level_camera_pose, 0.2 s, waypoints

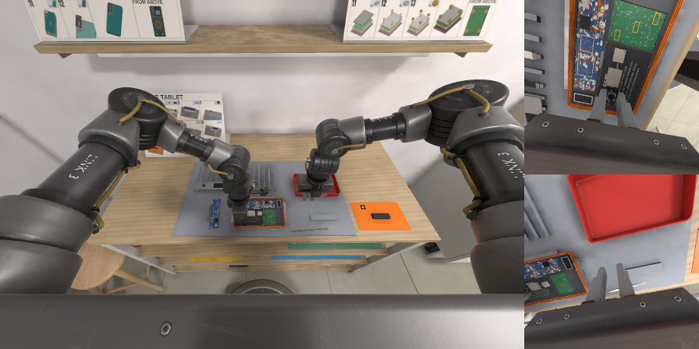R 178 584 343, 0 100 0, 100 0 1, 19. L -76 641 305, 0 100 1, 0 1 -100, 19. Base. Head 0 52. Camera 668, 0 79 61, 100 0 0
R545646336500600500600500501019 L481660326500600501500501400019 B500500500 E500500

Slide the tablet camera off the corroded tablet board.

R545646336500600500600500500019 L481660326500600500500500400020
